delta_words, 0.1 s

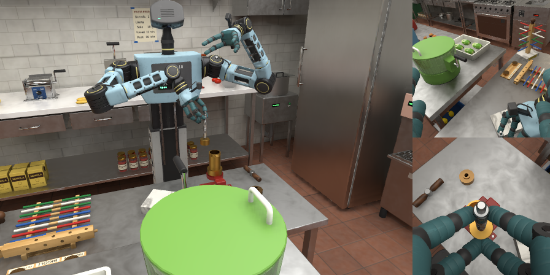R -27 395 1157, 54 80 -27, -44 0 -90, 7, tips 18 -11 130, 19 12 130, -19 5 130, -19 -5 130. L 53 113 1194, -48 30 -82, -84 10 53, 112, tips 19 66 131, 19 -66 131, -19 -66 131, -19 66 131. Base. Camera 733, -1 38 92, 100 1 0

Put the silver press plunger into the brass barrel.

R left 15 down 14 away 23 tipaway 1 cw 4 close 7t500521489i500467479m500469477r500531477 L right 0 tipaway 0 B500500500
